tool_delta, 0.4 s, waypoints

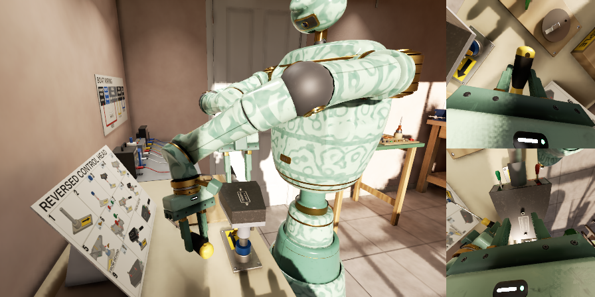R 40 242 554, 5 98 -21, 98 0 21, 44. L -64 351 430, 16 96 -23, -76 -3 -65, 33. Base. Camera 455, 0 28 96, 100 1 0

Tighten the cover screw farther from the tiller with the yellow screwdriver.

R500500500 L555528442448471486490 B500500500
